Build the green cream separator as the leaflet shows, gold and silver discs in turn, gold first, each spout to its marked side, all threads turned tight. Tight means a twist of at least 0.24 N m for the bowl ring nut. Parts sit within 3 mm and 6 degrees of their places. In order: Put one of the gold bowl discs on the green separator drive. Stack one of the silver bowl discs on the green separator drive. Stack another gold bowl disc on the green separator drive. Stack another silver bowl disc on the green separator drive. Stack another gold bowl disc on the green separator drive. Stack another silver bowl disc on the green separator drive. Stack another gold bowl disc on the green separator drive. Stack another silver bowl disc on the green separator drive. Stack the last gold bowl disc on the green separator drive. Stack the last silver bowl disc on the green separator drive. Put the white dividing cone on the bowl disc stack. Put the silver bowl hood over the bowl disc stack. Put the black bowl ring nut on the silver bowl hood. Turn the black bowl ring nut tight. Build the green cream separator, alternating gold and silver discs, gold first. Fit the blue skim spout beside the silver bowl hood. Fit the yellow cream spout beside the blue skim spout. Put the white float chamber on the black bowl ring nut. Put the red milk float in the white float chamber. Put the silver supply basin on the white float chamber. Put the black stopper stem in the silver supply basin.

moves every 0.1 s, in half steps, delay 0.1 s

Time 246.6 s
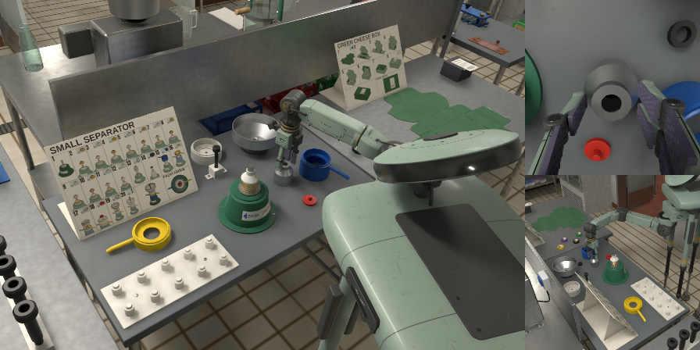C540 R541757575500600500561500579055e613708523

hold
hold
hold
hold
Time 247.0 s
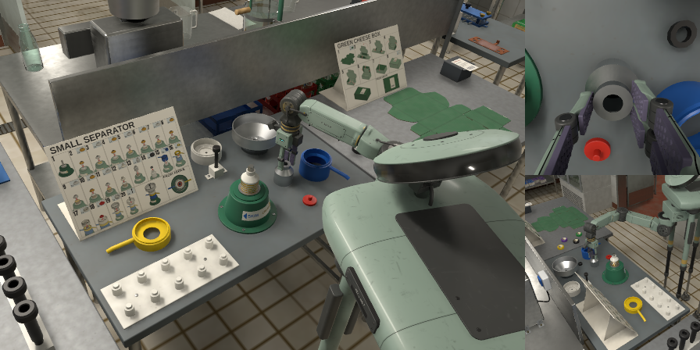C540 R541757575500600500561500579040e613708523

hold
hold
R499472498
R496444495
R488414485
